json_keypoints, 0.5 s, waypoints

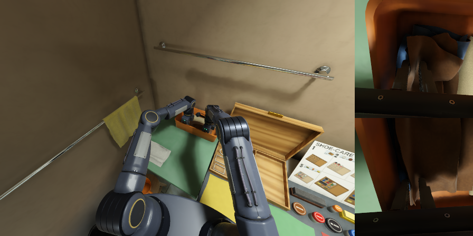R 620 -46 42, 1 0 -100, 97 -26 1, 16. L 665 107 41, 0 0 -100, 96 -26 0, 16. Base. Head 15 45. Camera 54 22 736, 68 18 -71, 26 -97 0
{"right": {"points": [619.6, -45.2, 161.9, 603.1, -41.0, 41.7, 637.5, -50.3, 42.0]}, "left": {"points": [665.2, 106.7, 160.8, 682.8, 102.3, 40.9, 648.1, 111.8, 40.8]}, "base": [0.0, 0.0, 0.000], "head": [0.260, 0.787]}

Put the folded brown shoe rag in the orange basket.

{"right": {"points": [617.9, -45.1, 206.8, 601.5, -40.9, 86.7, 635.9, -50.2, 86.9]}, "left": {"points": [661.2, 107.7, 205.9, 679.1, 103.2, 86.0, 644.3, 112.8, 85.9]}, "base": [-0.2, 0.0, 0.000], "head": [0.263, 0.786]}
